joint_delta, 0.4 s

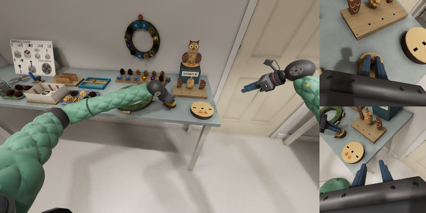R joints 36 54 -19 108 -96 79 -23, 788 -369 187, 39 55 -74, 82 -57 0, 34. L joints 58 39 -68 110 -131 60 26, 811 28 45, 50 -44 -74, -66 -75 -1, 13. Torso joints 640. Base. Camera 145 10 586, 73 11 -67, 15 -99 0

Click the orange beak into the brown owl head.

R501499499498500501500500 L494500498496497494498487 B500500500
